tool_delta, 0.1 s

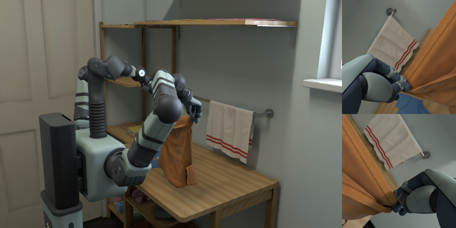R 92 369 1324, 6 100 5, 70 -8 71, 0, tips 12 55 95, 18 37 102, 4 33 99, -11 38 102. L -36 366 1504, 7 100 3, -92 8 -39, 0, tips 11 -46 99, 17 -36 101, 3 -48 106, -10 -40 102. Base. Camera 726, 0 25 97, 100 -1 0

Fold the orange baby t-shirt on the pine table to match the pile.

R499503511500500500500t505514489i498485490m500500500r500500500 L499497511499500500500t506478483i499512493m501514493r500500500
